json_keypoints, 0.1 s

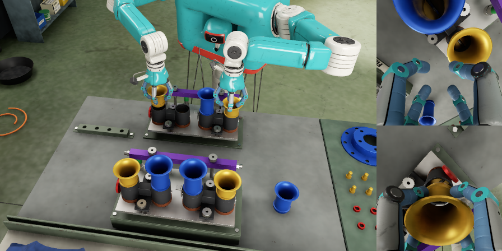R 476 -1 164, 1 0 -100, -87 -49 -1, 44, tips 0 -28 122, 29 0 122, 0 29 122, -29 0 122. L 401 253 213, -1 0 -100, -84 -54 1, 40, tips 0 27 123, 26 0 123, 0 -26 123, -27 0 123. Base. Camera 1160 652 916, -58 -43 -69, -60 80 0
{"right": {"points": [474.6, -1.6, 284.4, 504.0, 14.3, 164.7, 447.9, -16.8, 164.0], "thumb": [0.0, -28.3, 121.7], "index": [28.6, 0.0, 122.2], "middle": [0.0, 29.2, 122.1], "ring": [-29.1, 0.0, 122.4]}, "left": {"points": [401.4, 252.9, 332.9, 375.3, 237.1, 213.1, 425.8, 269.2, 212.8], "thumb": [0.0, 26.9, 123.5], "index": [26.1, 0.0, 122.7], "middle": [0.0, -26.3, 123.2], "ring": [-26.5, 0.0, 123.2]}, "base": [0.0, 0.0, 0.000]}

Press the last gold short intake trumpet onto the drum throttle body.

{"right": {"points": [474.6, -1.8, 283.9, 497.7, 10.7, 164.2, 454.3, -13.4, 163.6], "thumb": [0.0, 6.2, 99.7], "index": [-17.8, 0.0, 85.1], "middle": [0.0, -17.5, 85.4], "ring": [18.1, 0.0, 85.0]}, "left": {"points": [401.5, 253.0, 332.9, 375.7, 237.3, 213.1, 425.5, 269.1, 212.8], "index": [26.9, 0.0, 122.5], "middle": [0.0, -26.2, 123.3], "ring": [-26.2, 0.0, 122.7]}}
